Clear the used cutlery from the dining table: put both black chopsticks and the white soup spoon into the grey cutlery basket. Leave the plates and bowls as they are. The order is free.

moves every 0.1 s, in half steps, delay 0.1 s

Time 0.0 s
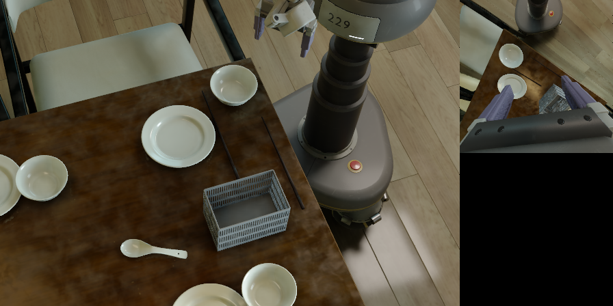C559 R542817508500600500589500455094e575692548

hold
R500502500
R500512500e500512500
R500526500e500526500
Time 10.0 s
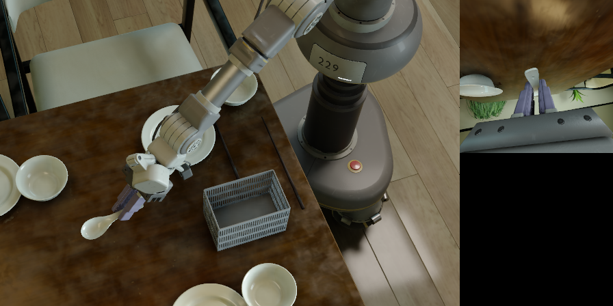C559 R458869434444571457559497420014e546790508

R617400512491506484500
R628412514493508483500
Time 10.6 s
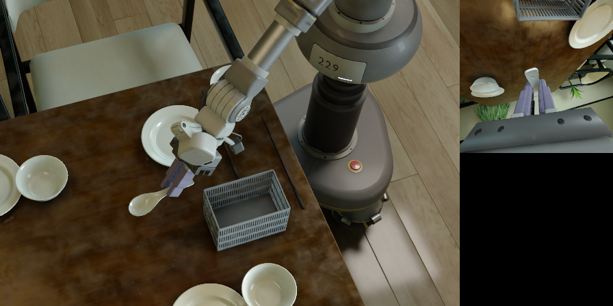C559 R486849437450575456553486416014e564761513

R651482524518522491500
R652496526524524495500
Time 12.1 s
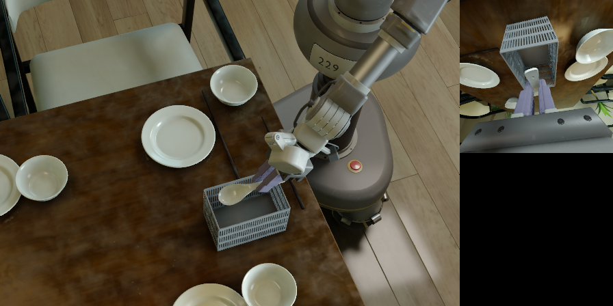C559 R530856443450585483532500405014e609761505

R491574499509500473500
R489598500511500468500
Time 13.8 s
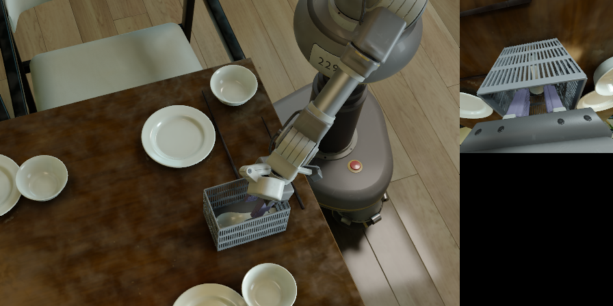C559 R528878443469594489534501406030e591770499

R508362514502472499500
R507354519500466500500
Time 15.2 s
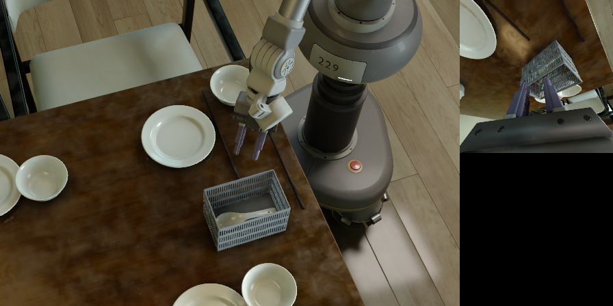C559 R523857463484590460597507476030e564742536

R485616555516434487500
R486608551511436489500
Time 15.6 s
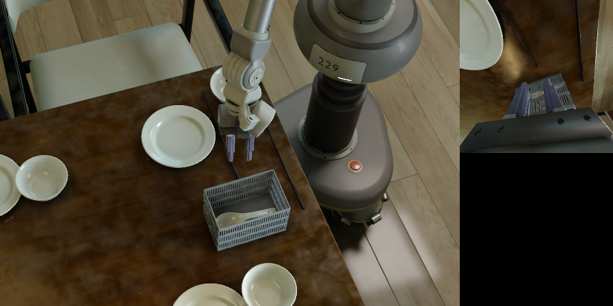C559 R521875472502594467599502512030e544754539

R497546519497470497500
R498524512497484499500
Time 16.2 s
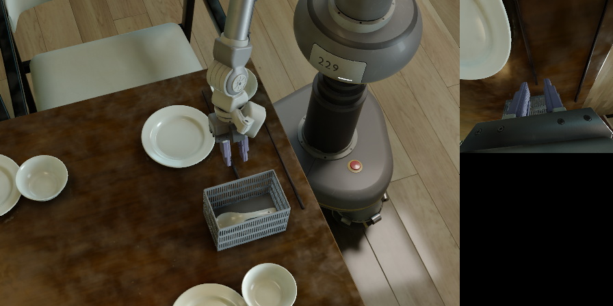C559 R520885476511594468595500532030e533763543

R501520497500502500500
R501538493
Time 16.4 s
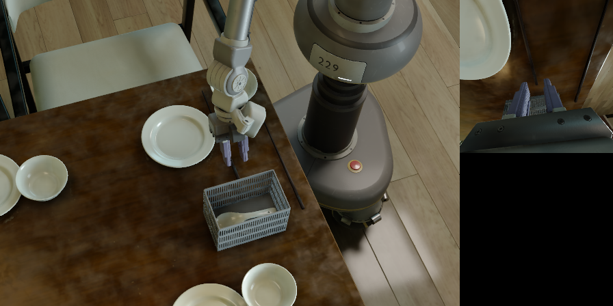C559 R520885476511594468595500532030e533763543

R503550490
R501548493
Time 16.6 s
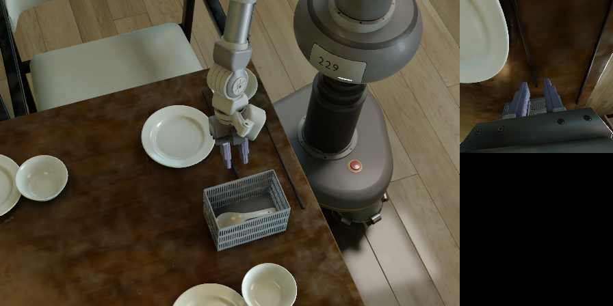C559 R520888476511594468595500532030e532764542

R500532496
hold
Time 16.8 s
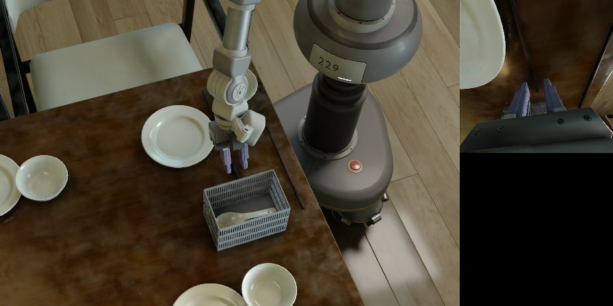C559 R520892475511594468595500532030e531767540

hold
R500502500500500500470
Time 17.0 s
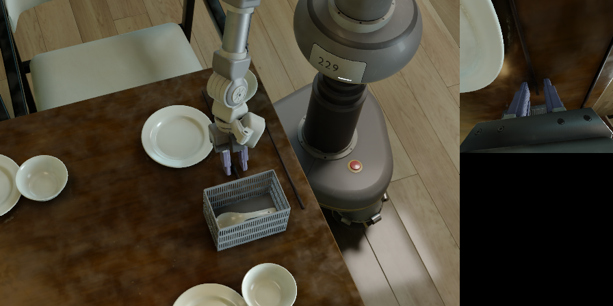C559 R520893475511594468595500532030e531769540

hold
hold
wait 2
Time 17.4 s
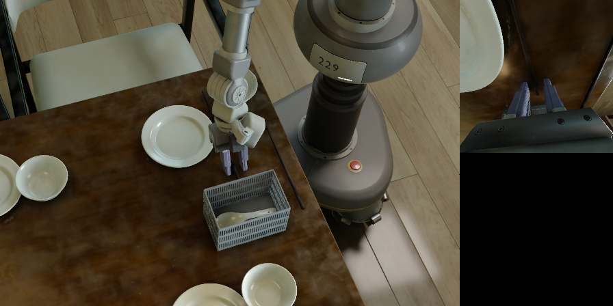C559 R520893475511594468595500532030e531769540

hold
hold
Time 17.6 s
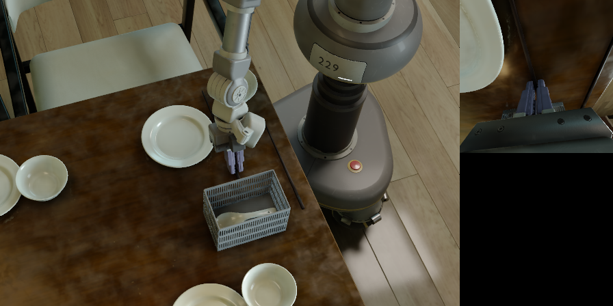C559 R520893475511594468595500531006e531769540

hold
hold
hold
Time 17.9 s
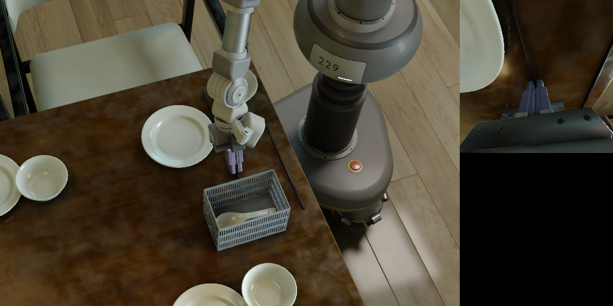C559 R520893475511594468595500532005e530769540

R500480500500502500500
R499458498
R494426496499504503500e533446513
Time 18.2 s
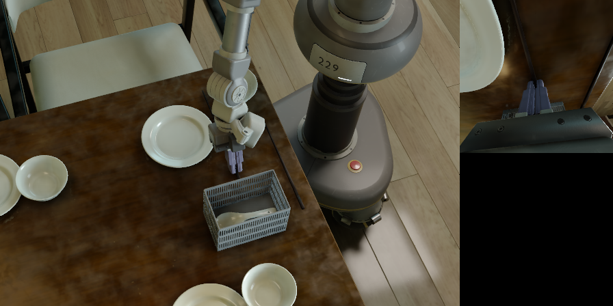C559 R520891475511594468595500531005e531767540

R489402494499504503500e543434517
R474384489498508505500
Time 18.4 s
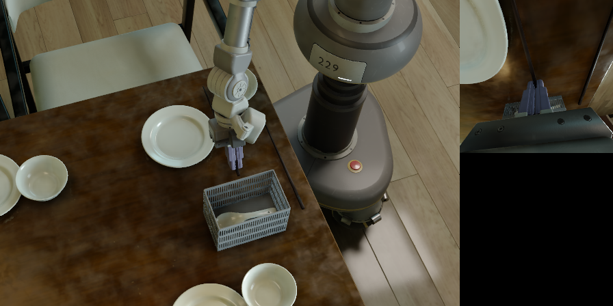C559 R519886475510594467595500530005e532765541

R463374482496512506500
R444372473495518509500
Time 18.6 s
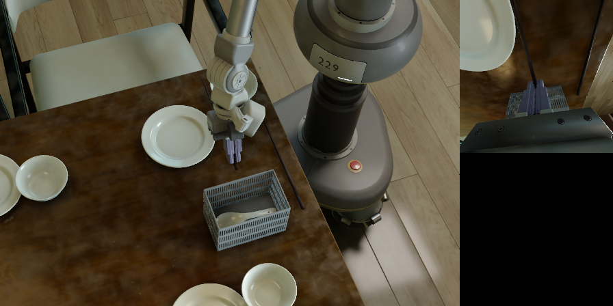C559 R517875473507594466596502527005e538757543

R428376466492522512500
R416384456490530513500
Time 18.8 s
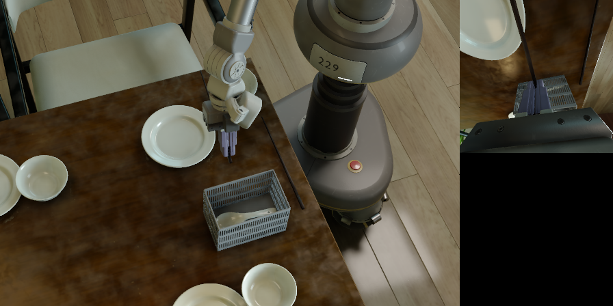C559 R513867472504594465597504524005e540754544

R408392446485536512500
R405400434482546509500
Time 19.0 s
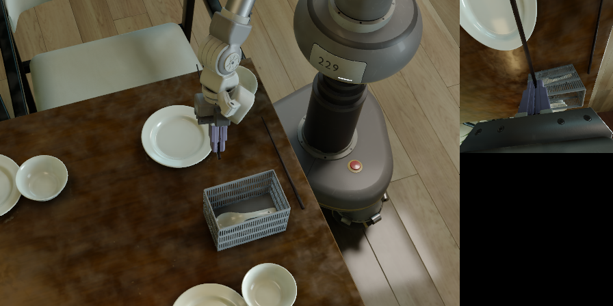C559 R507859469499593463598508516005e544751545

R409408422480554504500
R420418413474562495500
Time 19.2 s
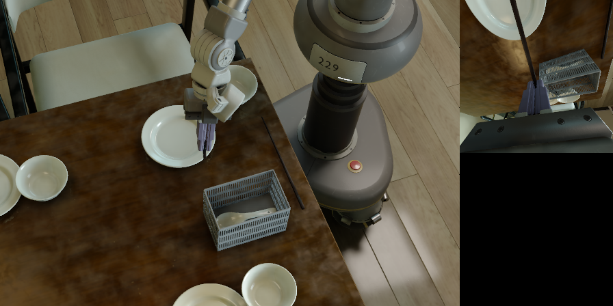C559 R499851464492591459599510504005e546750544

R433430408471568488500
R446446407469570482500
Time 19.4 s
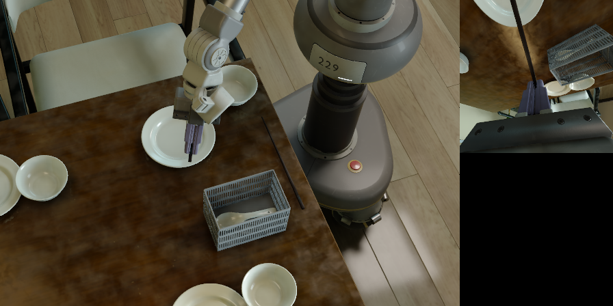C559 R493845457486588455599509487005e547750541

R456460412468568480500
R461472419466568479500
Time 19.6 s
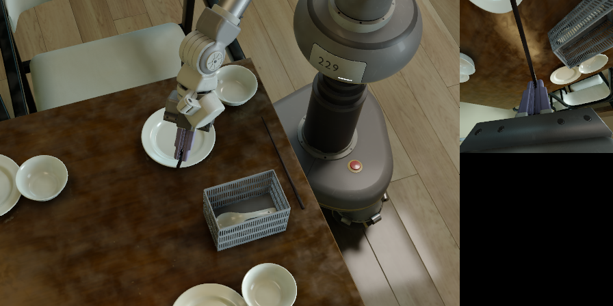C559 R489840450482586451595502468005e548752537

R467484429465566477500
R469494439461566477500
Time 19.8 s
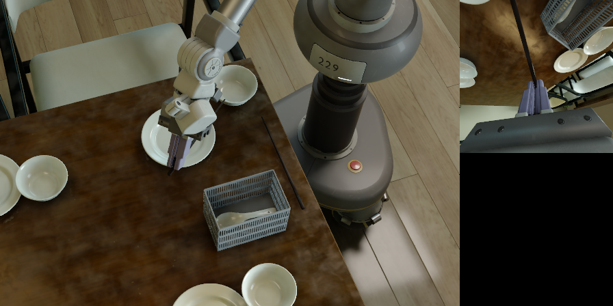C559 R486838444478582448587493452005e549754533

R473502448461564477500
R474510456459562478500
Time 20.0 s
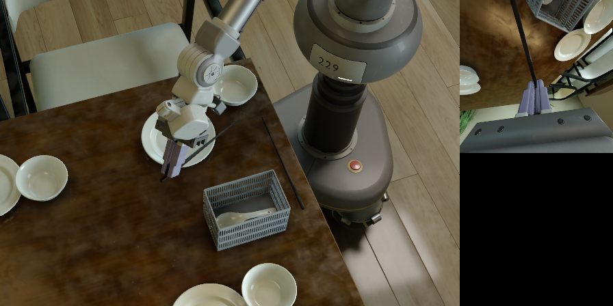C559 R483838439474579444577482439005e549756530

R475514465460558479500
R479520474463550482500
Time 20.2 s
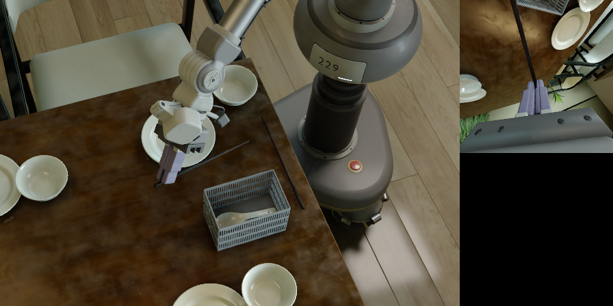C559 R481838435469574441565471429005e549757528

R484518481466542485500
R489514489477528490500
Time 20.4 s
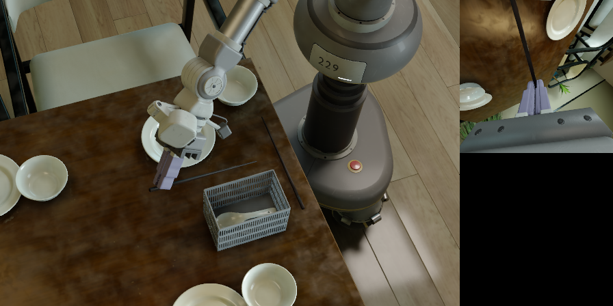C559 R479840433463568437551459424005e548759527

hold
hold
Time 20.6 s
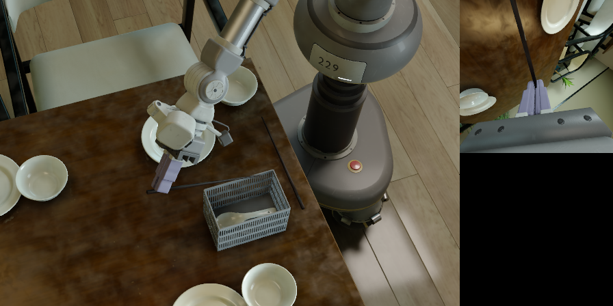C559 R478841432461566436546454424005e548760527

hold
hold
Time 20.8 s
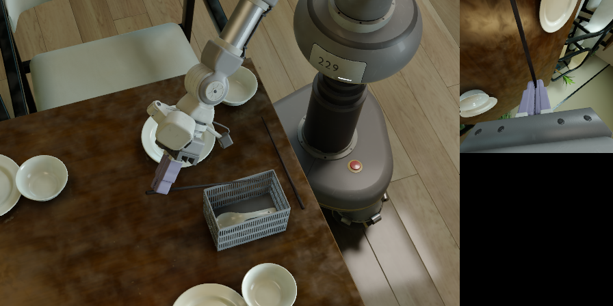C559 R478841432460566436545453424005e547760527

R513516506497500508500
R529532512493498516500
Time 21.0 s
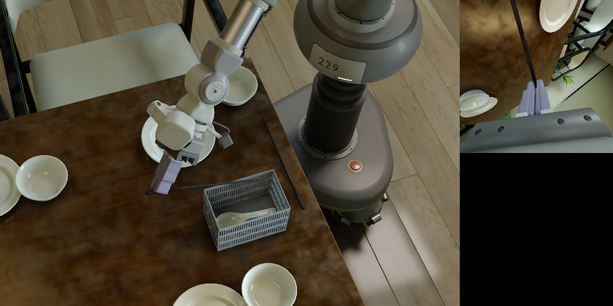C559 R478841432460565436545453424005e547760528

R546550518491498525500
R556558523488498529500
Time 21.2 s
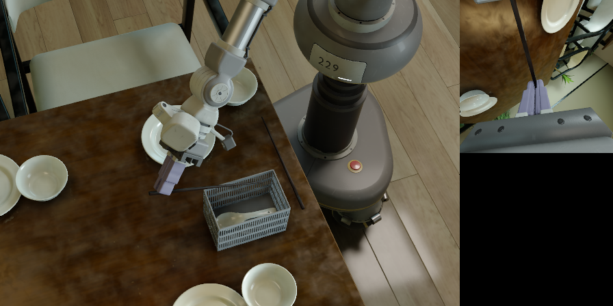C559 R480844433457563435547454425005e546760529

R558558522488500530500
R557554518490500528500
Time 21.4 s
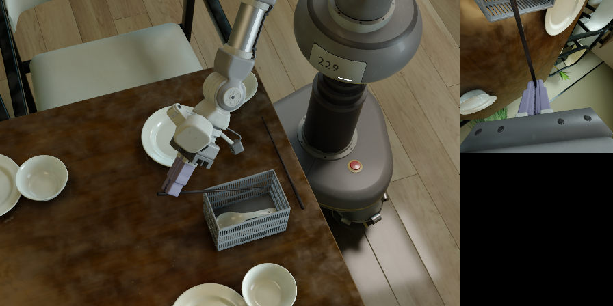C559 R486850435451556433552456426005e540762533

R547542516490500523500
R537534511492498518519
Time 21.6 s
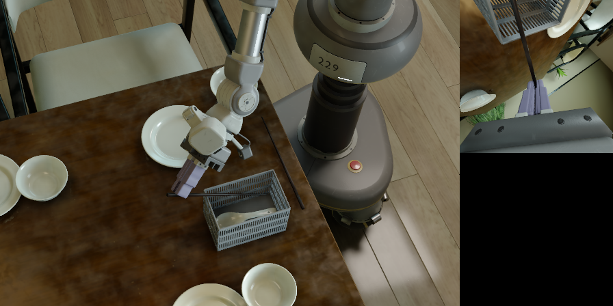C559 R489853436448551432554458427005e539763534

R523522508
hold
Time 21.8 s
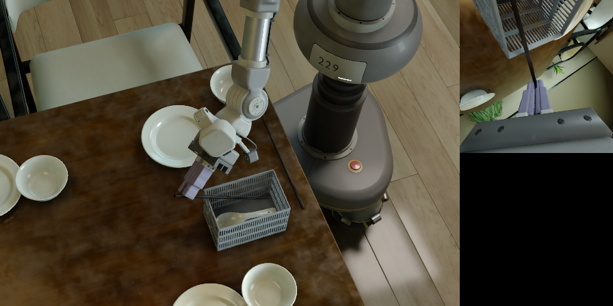C559 R492855437446547431556459428005e538765533

hold
hold
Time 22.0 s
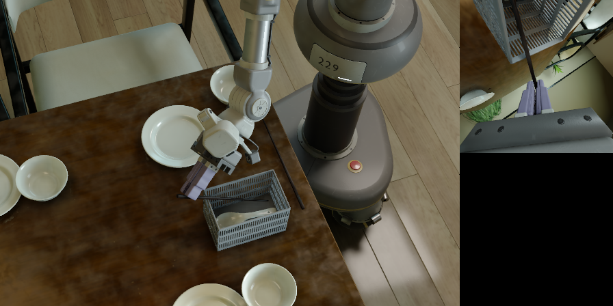C559 R493856438445546430557459429024e537766533

hold
hold
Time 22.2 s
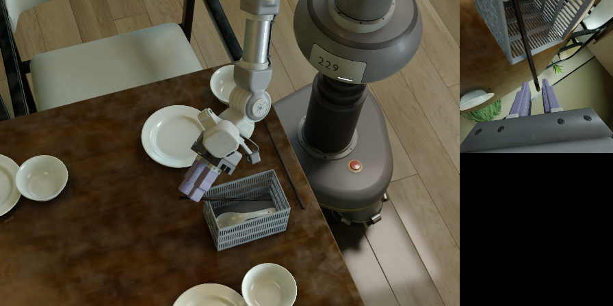C559 R493856438445546430557459429024e537766533

hold
R514484518509494501500
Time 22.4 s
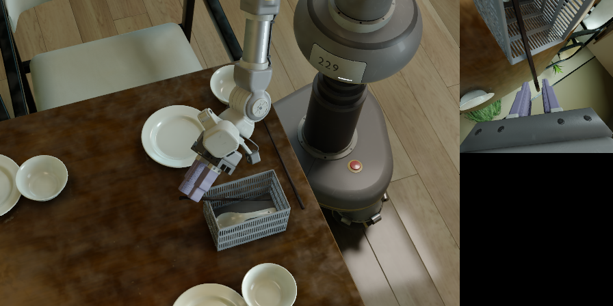C559 R493856438446546430557459429024e537766533

R530470538517488504500
R548458561529480508500
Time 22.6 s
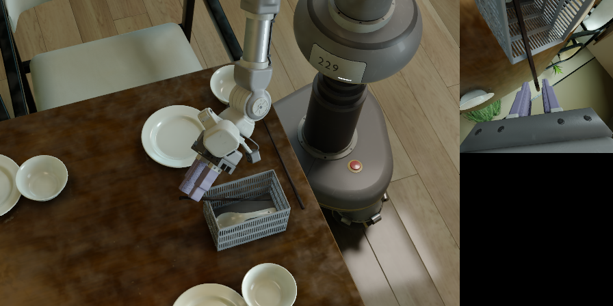C559 R493856438446547430558461429024e537765533

R558458576537474511500
R563470583542470513500
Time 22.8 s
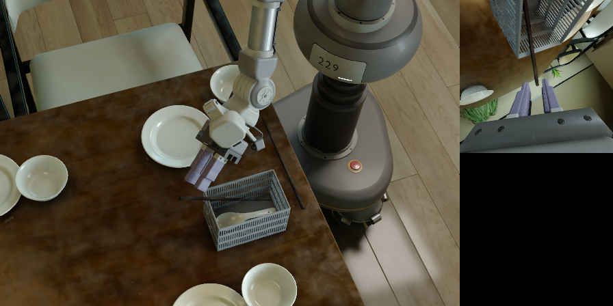C559 R497852443449551431563467429024e540760536

R564486586545466515500
R563506587545466515500
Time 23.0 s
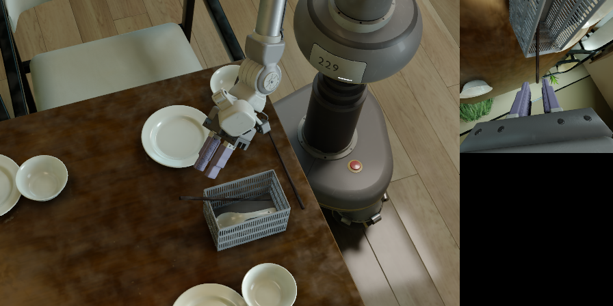C559 R502850449452557433569477432024e546753539

R563526587546464514503
R562540585545462515500
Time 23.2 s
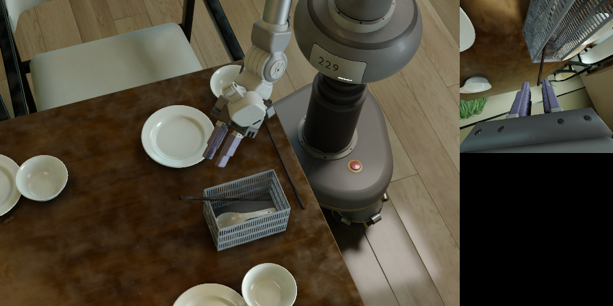C559 R507850456456563436576488436024e550747541

R562548585544460513500
R562554585540456510500
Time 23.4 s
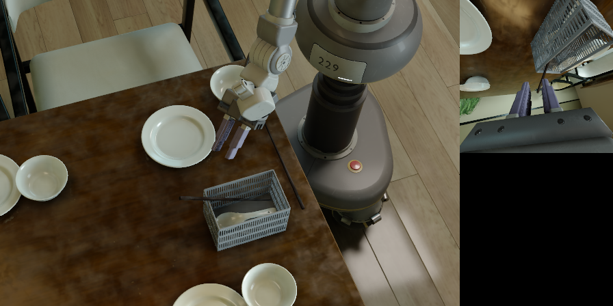C559 R512853462460568439582498443027e554745543

R564554584538454504500
R566556584534450499500
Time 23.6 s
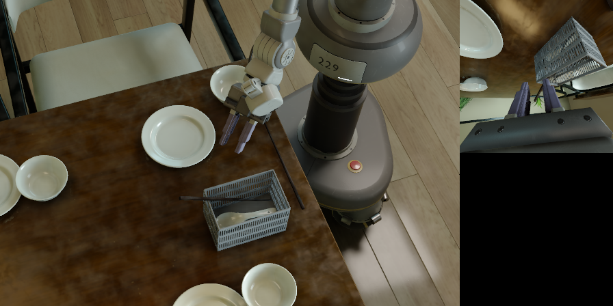C559 R517857469464574443588506453027e556743544

R566556584530448494503
R565556582525446492500
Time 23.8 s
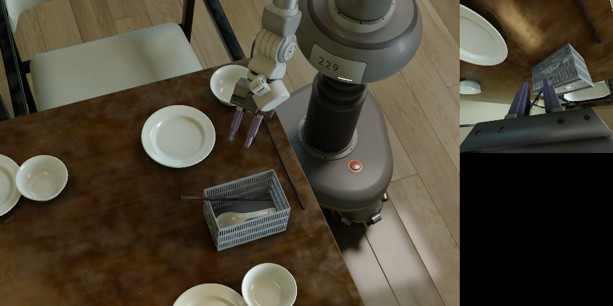C559 R523863477474580446595510469030e554742547

R565556582520444490500
R566560579516444487500
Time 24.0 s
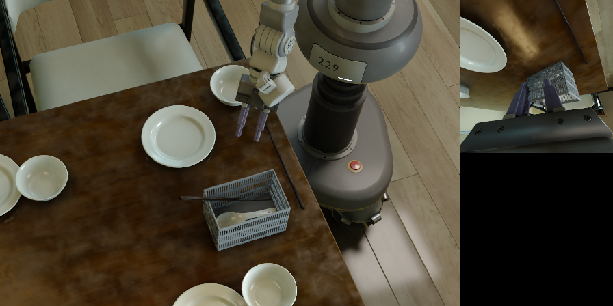C559 R528867483483584448598510484030e549744552

R564560576514444486500
R560564571510444487500
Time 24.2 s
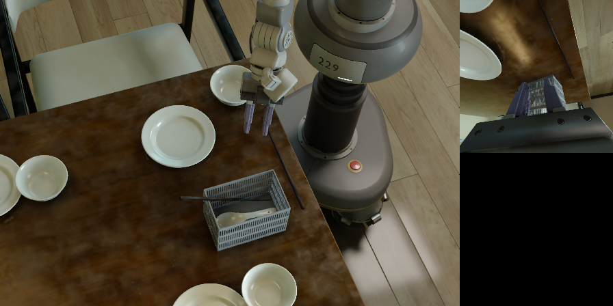C559 R532871487491586449600507495030e546745555

R554566565509448490500
R546562555505454491500
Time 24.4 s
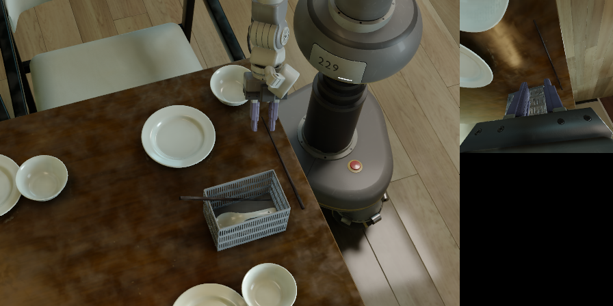C559 R536876493501587451599504510030e540749560

R536554542506462493500
R524538527504474494500
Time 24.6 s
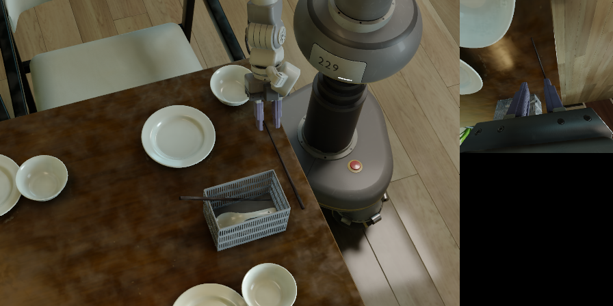C559 R540881497509588453598502522030e534753564

hold
R505508507
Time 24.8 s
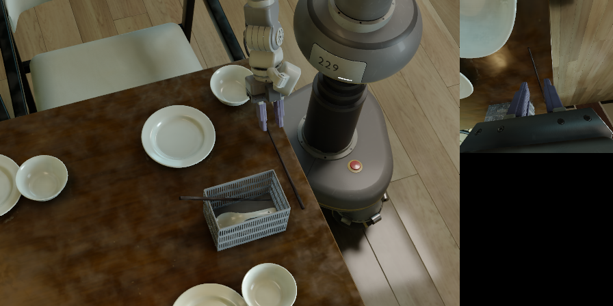C559 R542884499513588455596501529030e530757566

R503502501500498500500
hold
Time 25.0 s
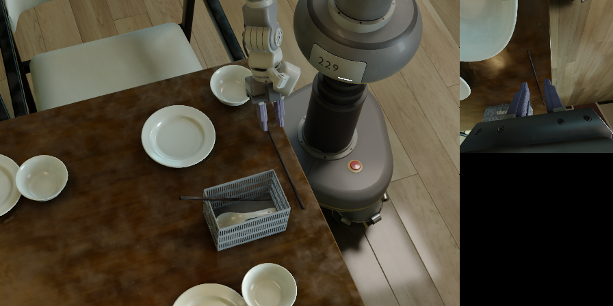C559 R542884500514588455595500530030e529759567

hold
hold
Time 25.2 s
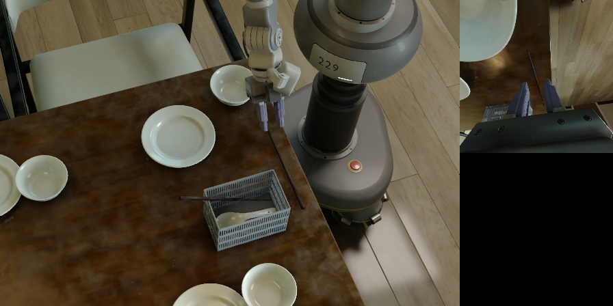C559 R542884500514588455595500531030e529759567

R501518497
R500536496
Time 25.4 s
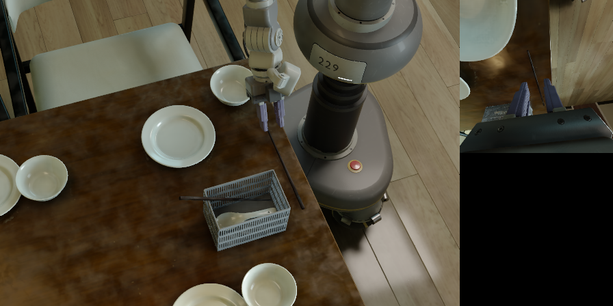C559 R542884500514588455595500531030e529759566

R501548493
R500544494500498500500
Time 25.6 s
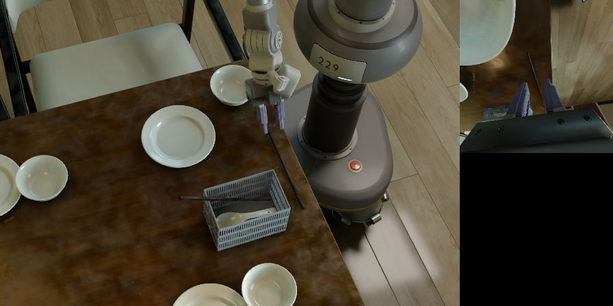C559 R542887499514588455595500531030e528760565

R500530496
hold
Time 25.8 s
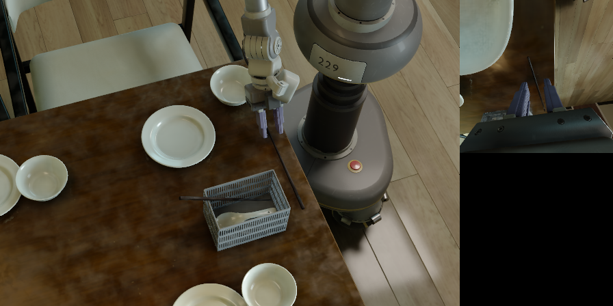C559 R542891498515588455595500531030e527763562

hold
R500502500500500500470
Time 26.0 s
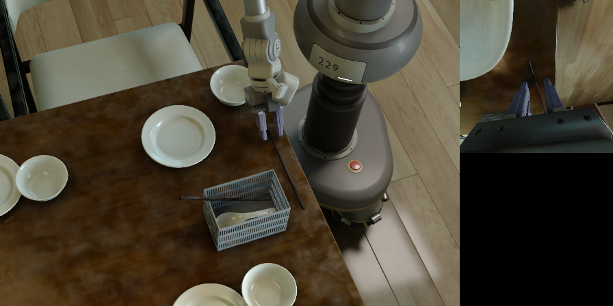C559 R542892498515588455595500531030e526764561

hold
hold
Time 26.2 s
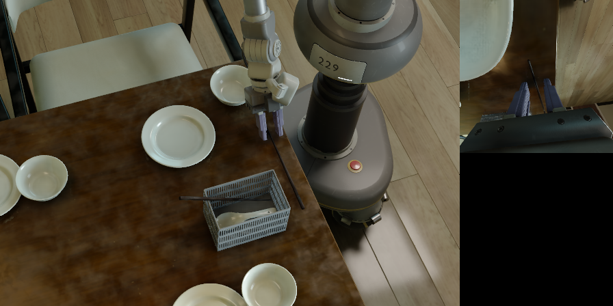C559 R542892498515588455595500531030e526764560

hold
hold
